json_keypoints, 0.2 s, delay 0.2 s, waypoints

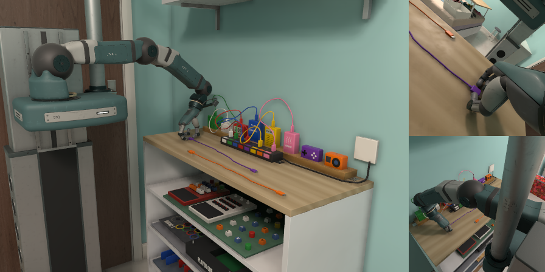R -27 548 -2, 12 7 -99, 2 -100 -7, 10, tips 17 29 106, 18 65 107, 6 43 74. Base. Camera 1176 -270 376, -78 58 -24, 59 80 1
{"arm": {"points": [-41.7, 539.0, 116.6, -27.8, 562.7, -1.2, -27.1, 532.5, -3.3], "thumb": [17.4, 28.9, 106.2], "index": [17.8, 65.1, 107.5], "middle": [6.5, 43.4, 74.1]}, "base": [0.0, 0.0, 0.000]}

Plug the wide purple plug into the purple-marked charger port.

{"arm": {"points": [-41.7, 538.9, 115.9, -27.7, 559.2, -2.1, -27.2, 536.1, -3.7], "thumb": [17.4, 33.9, 106.2], "index": [17.8, 60.1, 107.5], "middle": [6.5, 43.8, 73.8]}, "base": [-0.6, 0.0, 0.000]}
